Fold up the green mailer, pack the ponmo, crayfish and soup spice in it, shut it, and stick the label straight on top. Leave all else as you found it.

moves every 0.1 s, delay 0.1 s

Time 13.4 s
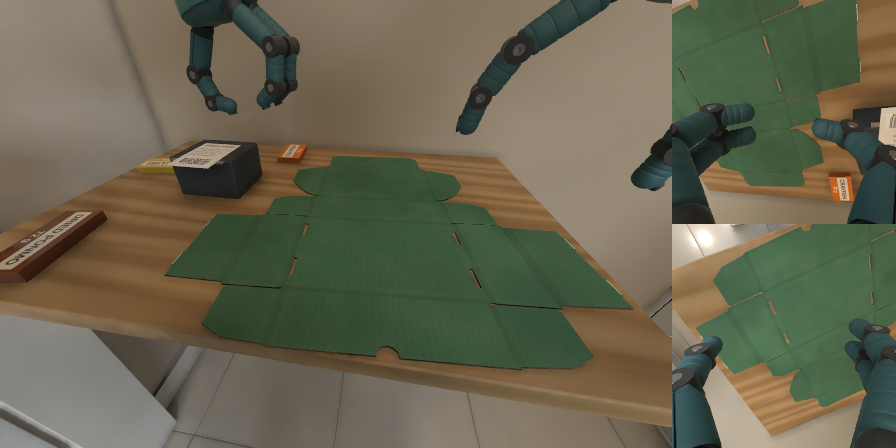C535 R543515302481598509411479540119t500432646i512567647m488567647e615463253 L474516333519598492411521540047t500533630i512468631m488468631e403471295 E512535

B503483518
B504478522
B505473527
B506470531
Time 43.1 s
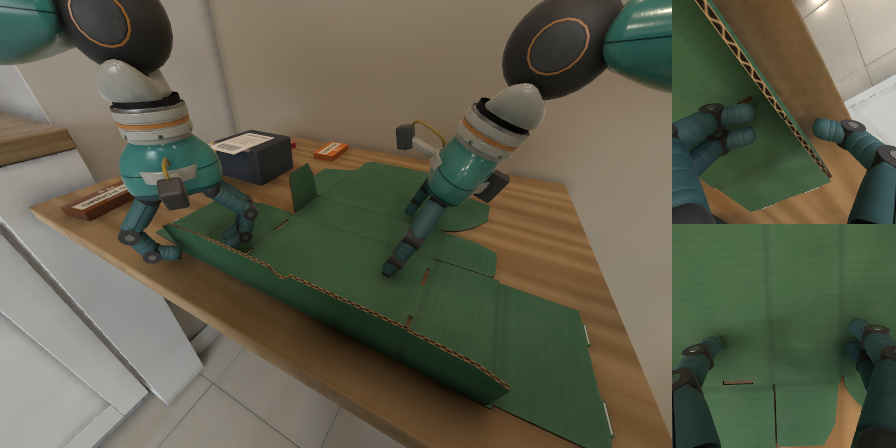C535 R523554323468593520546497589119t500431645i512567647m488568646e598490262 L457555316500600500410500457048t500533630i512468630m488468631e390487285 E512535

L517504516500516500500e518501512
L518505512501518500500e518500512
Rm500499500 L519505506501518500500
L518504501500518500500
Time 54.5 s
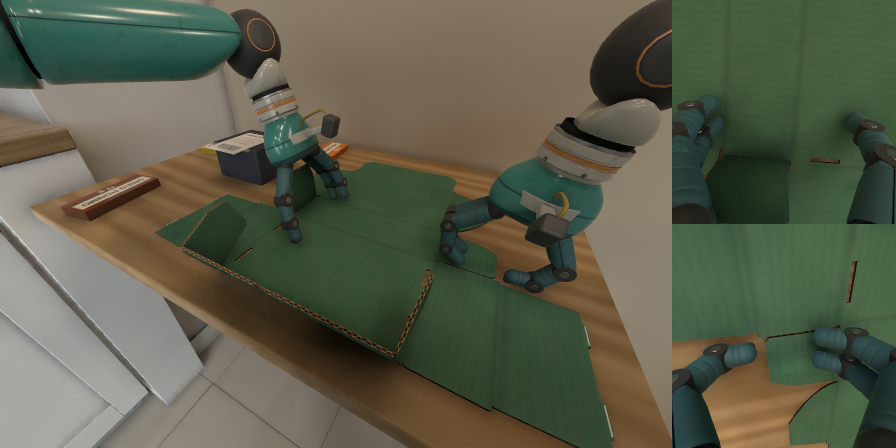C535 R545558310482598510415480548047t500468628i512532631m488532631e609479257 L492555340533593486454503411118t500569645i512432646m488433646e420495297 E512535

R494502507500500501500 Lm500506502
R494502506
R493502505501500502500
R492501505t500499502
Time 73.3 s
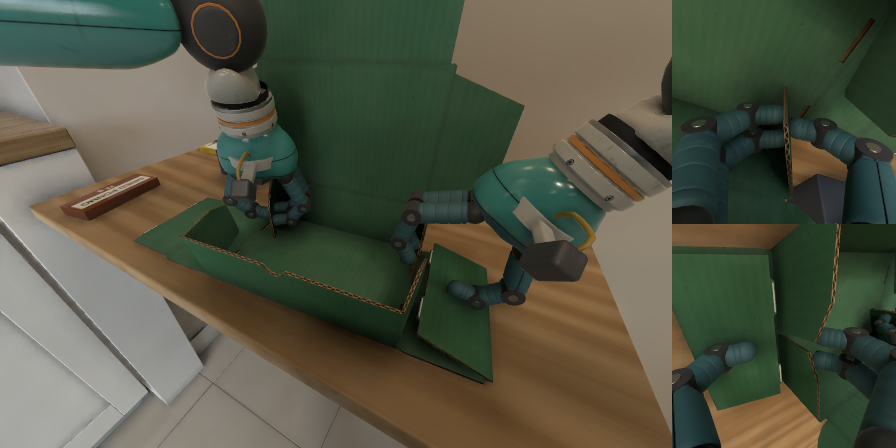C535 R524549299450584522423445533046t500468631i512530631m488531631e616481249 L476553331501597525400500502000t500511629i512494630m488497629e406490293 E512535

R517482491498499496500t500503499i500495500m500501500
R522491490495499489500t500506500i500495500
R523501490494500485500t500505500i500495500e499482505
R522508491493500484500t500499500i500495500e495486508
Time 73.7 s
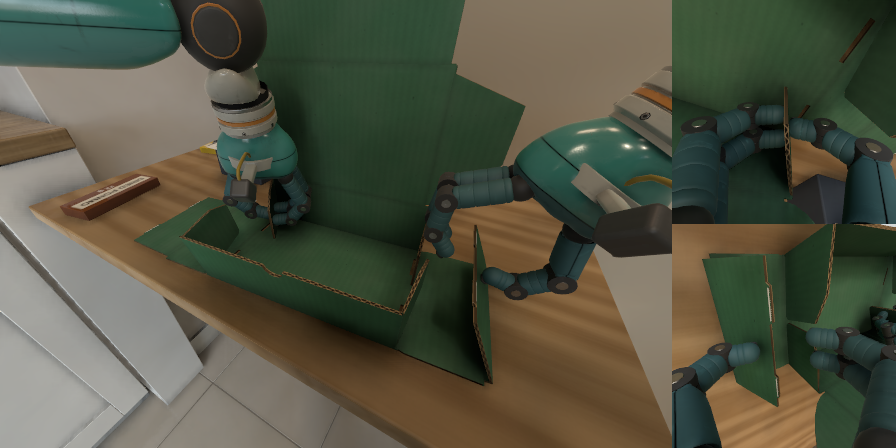C535 R531543296456588519419452534039t500472630i512525631m488530631e619475247 L476553331501597525400500502000t500511629i512494630m488497629e405490293 E512535

R521512492493500484500i500495500
R519513493493500485500i500495500
R512510495495500491500i500495500
Ri500495500
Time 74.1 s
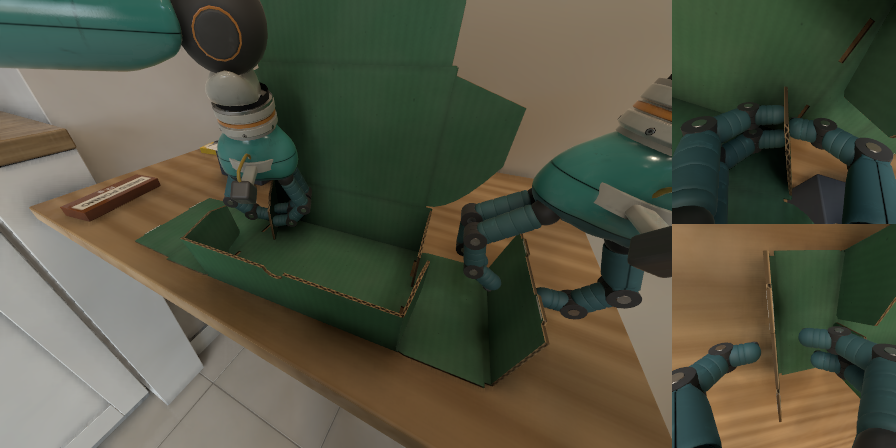C535 R540548292478597509411476538037t500471630i512519631m488531631e616471251 L476553331501597525400500502000t500511629i512494630m488496629e406490293 E512535

Ri500495500
Ri500495500
Ri500495500
Ri500495500
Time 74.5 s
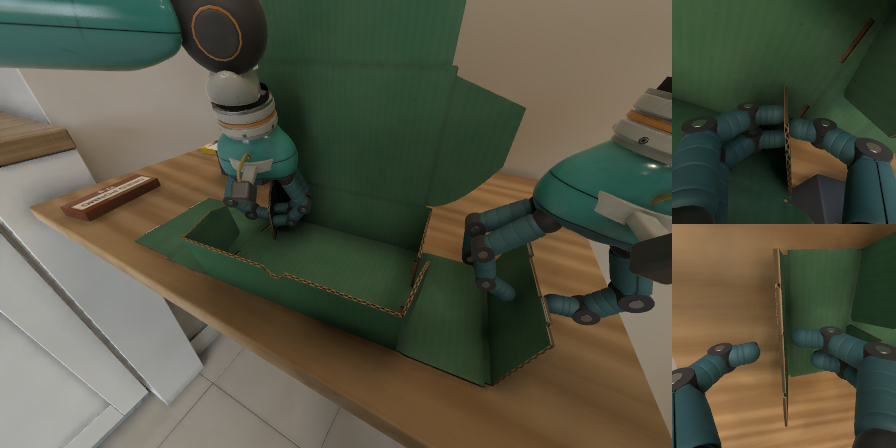C535 R542549291481598508410479538035t500471630i512514631m488531631e616471251 L476553331501597525400500502000t500511629i512494630m488496629e406490293 E512535

Ri500495500
Ri500495500
Ri500495500
Rt500509498i500497498m500495499
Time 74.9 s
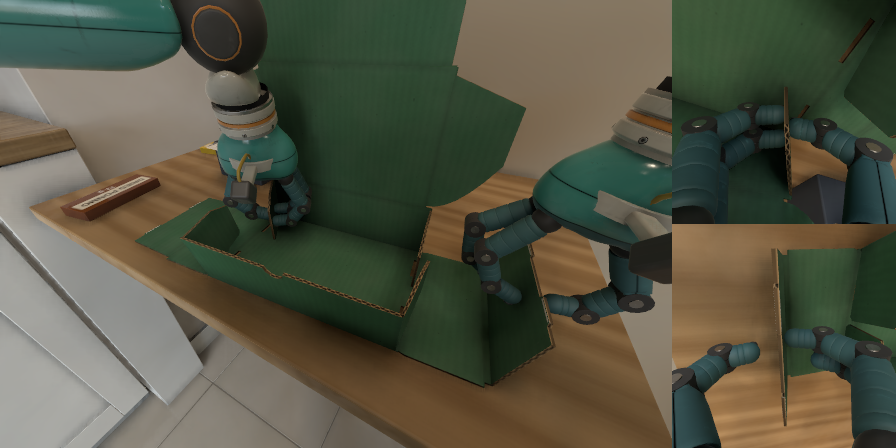C535 R541549291481598508410479538032t500471630i512508631m488531631e616471251 L476553331501597525400500502000t500511629i512494630m488496629e406490293 E512535

Rt500507500i500497500m500496500
R499499501500500499500t500507500m500495500
R493489504498500494500t500505501m500495500
R485479507495500488500t500504500m500495500
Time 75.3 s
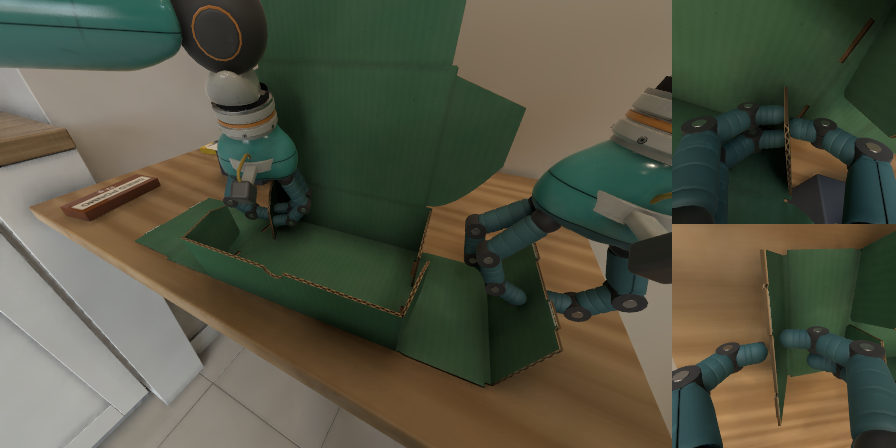C535 R541549291481598508410479538021t500478629i512504631m488527631e616471252 L476553331501597525400500502000t500511629i512494630m488496629e406490293 E512535

R480476509493500485500t500505500m500495500
R478477509493500485500t500499500m500495500
R477480510494500486500m500495500
R476483511494500486500m500495500
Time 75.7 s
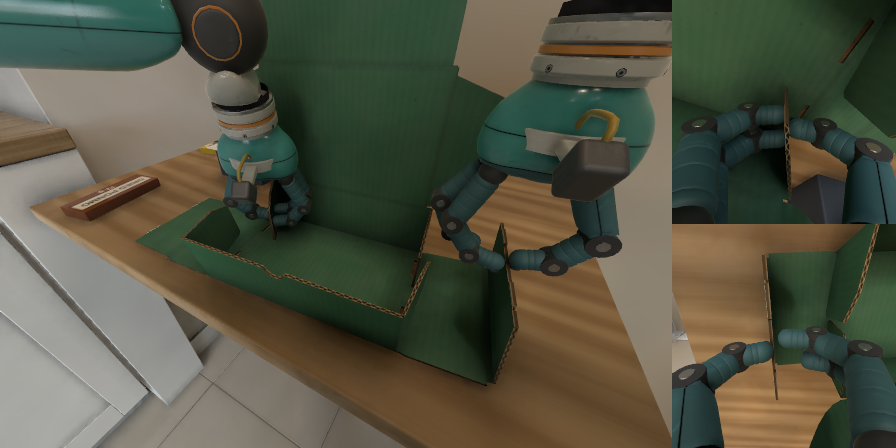C535 R534539294501600500408501539014t500482630i512504631m488521631e601465265 L477553331501597525400500502000t500511629i512494630m488496629e406490293 E512535

R475487512494500487500m500495500
R479491510496500491500m500495500
R498499502502500505500m500495500e506498498
R517508494508500519500m500495500
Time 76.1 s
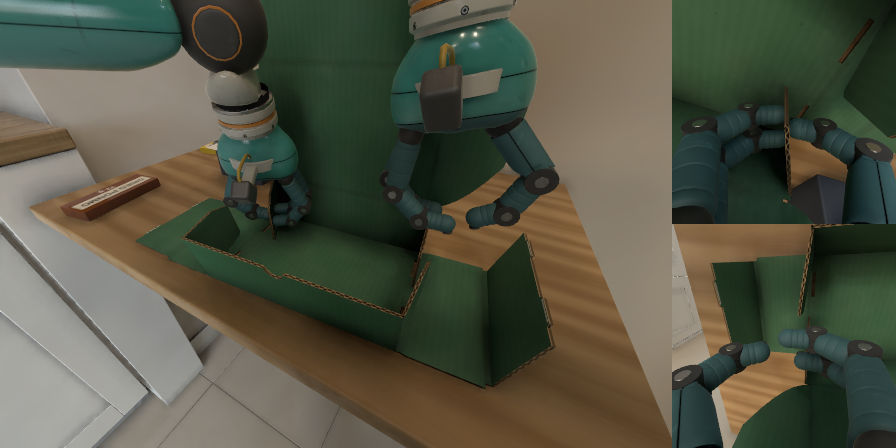C535 R524533299519598492410520538013t500479630i512504631m488515631e584461275 L477553331501597525400500502000t500511629i512494630m488496629e406490293 E512535

R529515488512500527500m500495500
R529516488512500527500m500495500
R517510493507500517500m500495500
R505503498m500495500
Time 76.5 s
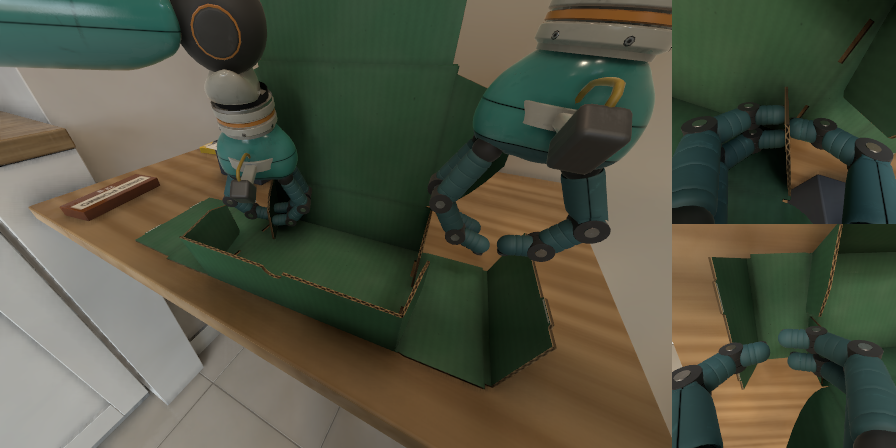C535 R533538295486599506409484539010t500479630i512504631m488510631e608466260 L476553331501597525400500502000t500511629i512494630m488496629e405490293 E512535

R499501500t500507498i500498499m500498499
Rt500513495i500494496m500495496
Rt500508500i500501500m500498500
Rt500505501
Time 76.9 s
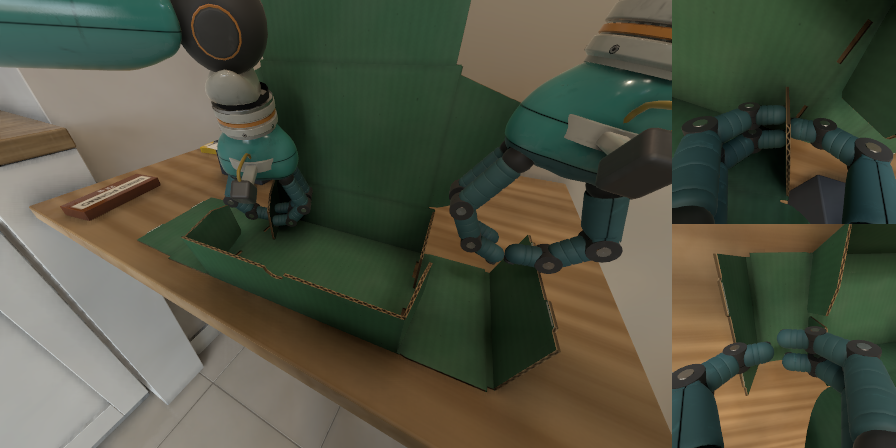C535 R534538294481598508410479538001t500485628i512502630m488505629e611467257 L477553331501597525400500503000t500511629i512495630m488496629e406490293 E512535

Rt500503502
R501501501t500504501
Rt500505500
Rt500504497i500496498m500496498
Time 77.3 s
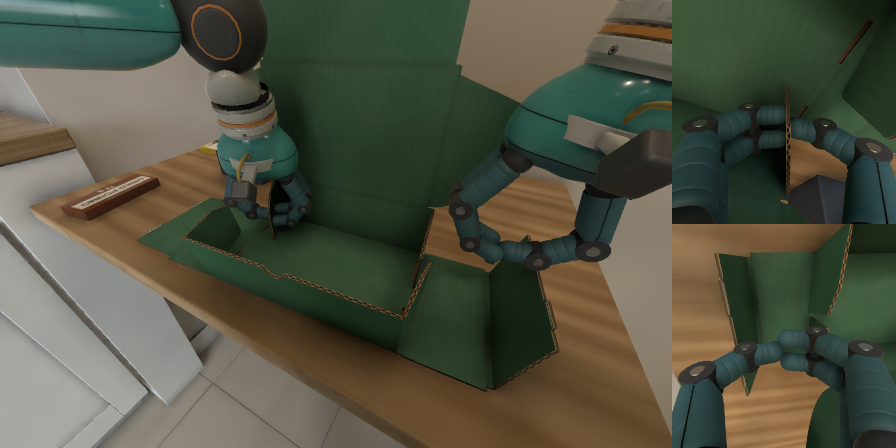C535 R534539295481598508410479538000t500492629i512504631m488504631e611467257 L477553331501597525400500503000t500511629i512495630m488496629e406490293 E512535

Rt500508494i500492495m500492495
Rt500509493i500491494m500491494
R502500499t500506495i500495496m500495496
R506501497t500496500i500505500m500505500 Lt500486492i500512492
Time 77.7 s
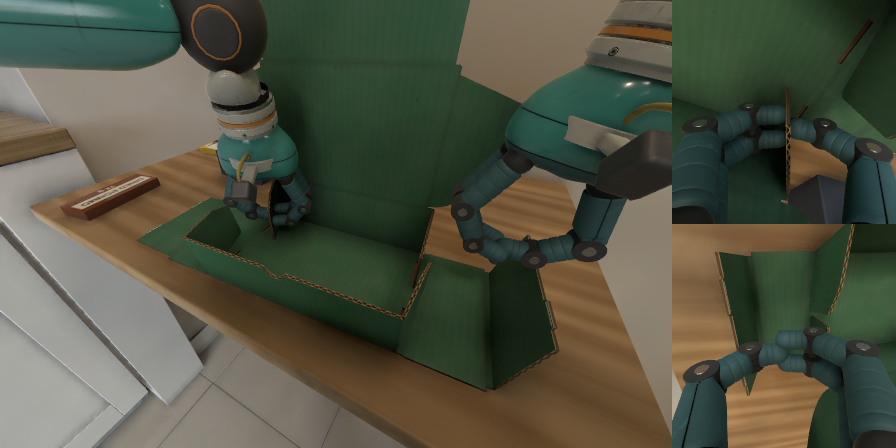C535 R534539294481598508410479538000t500495627i512501629m488501629e612467256 L477553331501597525400500503000t500511629i512495630m488496629e406490293 E512535

R509502495500501500500t500486503i500516502m500516502
R510502495t500484504
R510501495t500486503i500515502m500515502
R510501495t500493501
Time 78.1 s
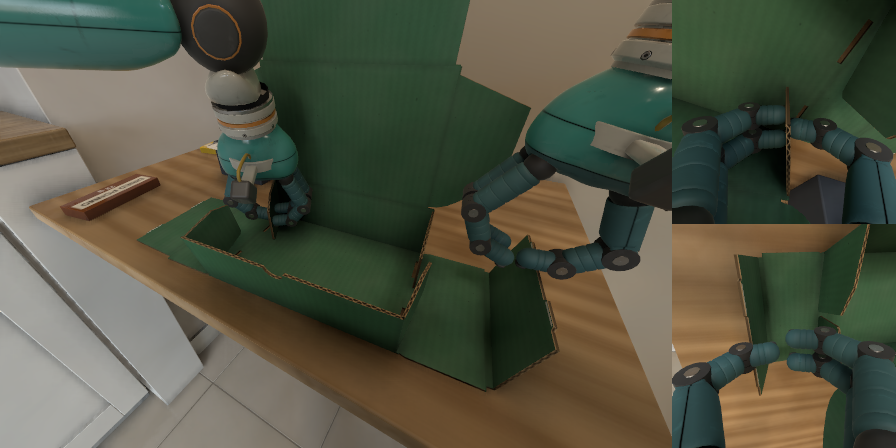C535 R537539293481598508410479539011t500485629i512512630m488512630e614467254 L477553331501597525400500503000t500511629i512495630m488496629e406490293 E512535

R509502495500501500500i500505500m500505500
R510502495
R508505496t500500499
R504512498
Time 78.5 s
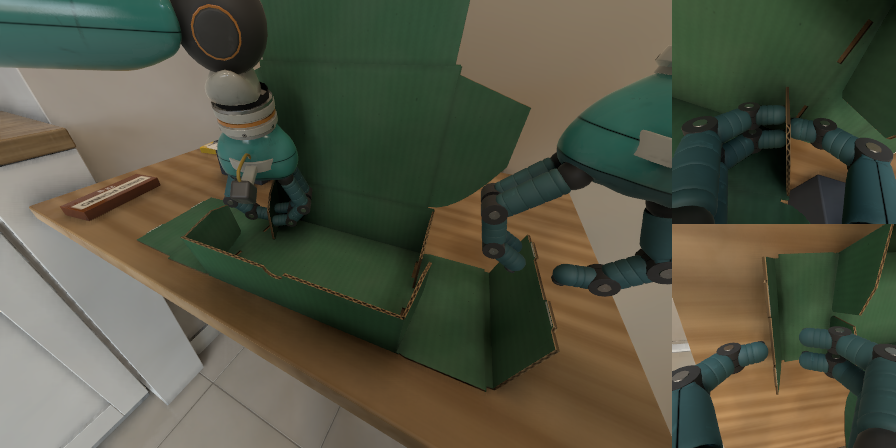C535 R542540290481598509411479540026t500478630i512521631m488521631e618467249 L477553331501597525400500503000t500511629i512495630m488496629e406490293 E512535

R500519499
R498524501e496511504
R498520502
hold
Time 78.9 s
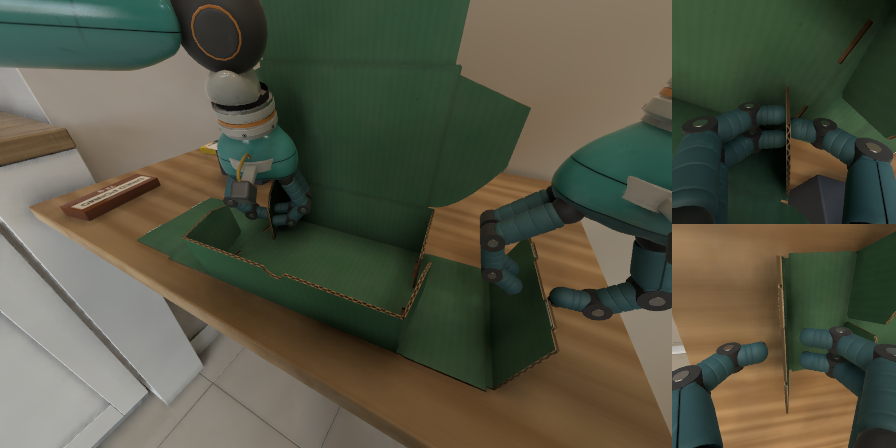C535 R542547290481598508411479540026t500478629i512521631m488521631e617470250 L477553331501597525400500503000t500511629i512495630m488496629e405490293 E512535

R500502501
R500500501
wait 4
R500500501
hold
hold
Rt500504500i500496500m500496500
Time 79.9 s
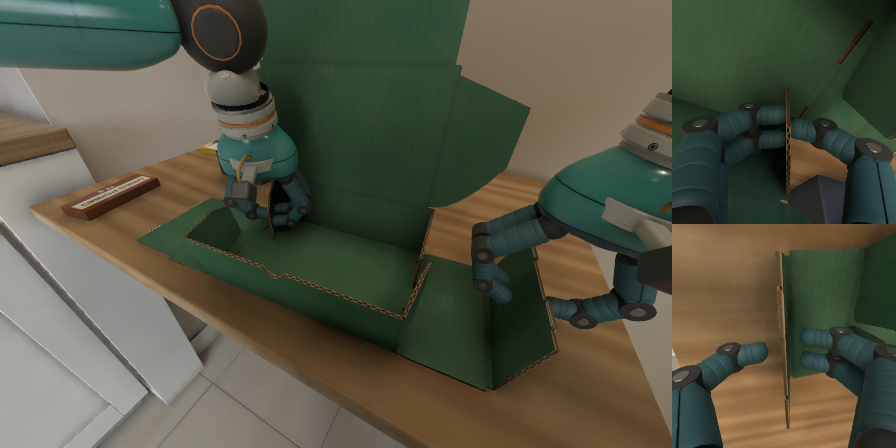C535 R542549290481598508411479540026t500478629i512521631m488521631e617472251 L477553331501597525400500503000t500511629i512495630m488496629e406490293 E512535

Rt500505500i500495500m500495500
Rt500505500i500495500m500495500
Ri500495500m500495500
Rt500502500i500495500m500495500
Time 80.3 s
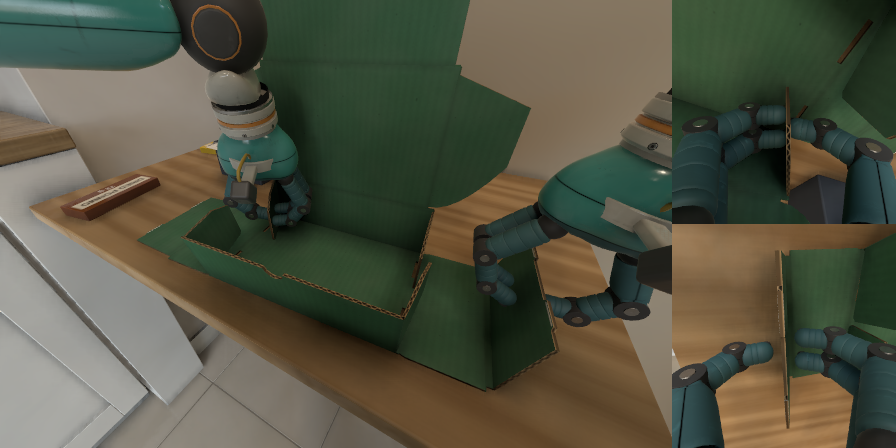C535 R542549290481598508411479540017t500483629i512516631m488516631e617471251 L477553331501597525400500503000t500511629i512495630m488496629e406490293 E512535

Rt500503500i500495500m500495500
Rt500503500i500495500m500495500
Rt500504500i500495500m500495500
Rt500504500i500495500m500495500
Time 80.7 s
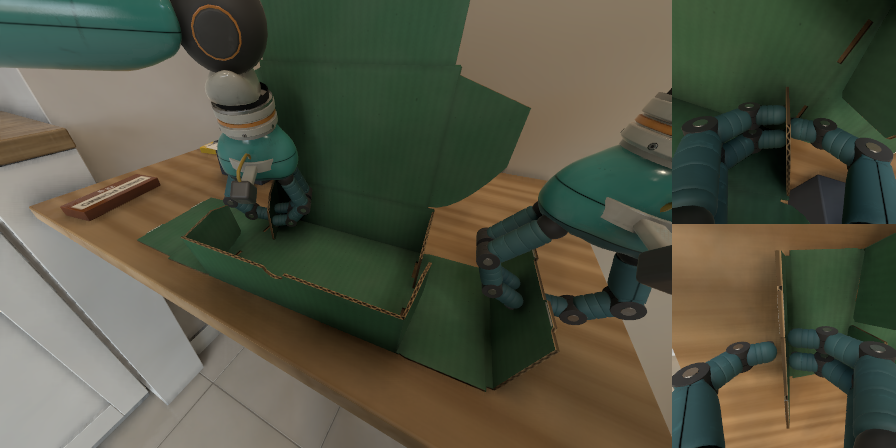C535 R542549290481598508411479540008t500486629i512511631m488511631e617472251 L477553331501597525400500503000t500511629i512495630m488496629e406490293 E512535

Rt500504500i500495500m500495500
Rt500504500i500496500m500496500
Rt500500499i500499500m500499500
Rt500505496i500496497m500496497
Rt500510492i500492494m500492494
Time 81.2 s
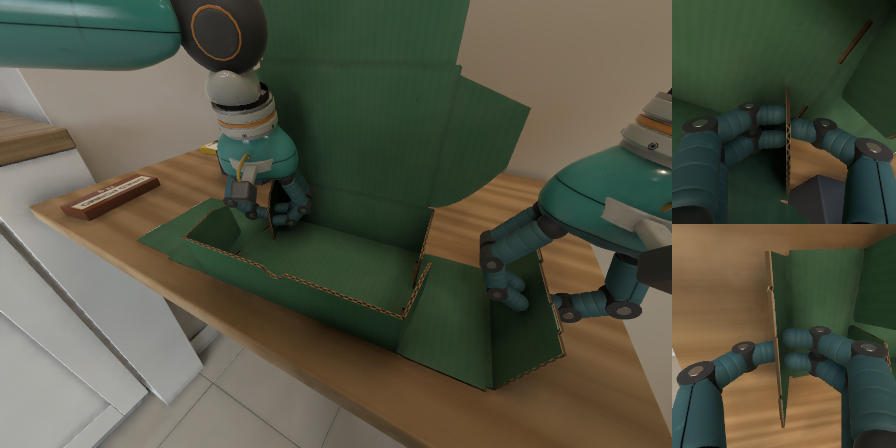C535 R542549290481598509411479540001t500489630i512506631m488506631e617472251 L477553331501597525400500503000t500511629i512495630m488496629e406490293 E512535

Rt500513491i500489493m500489493
hold
Rt500513492i500489493
Rm500489493
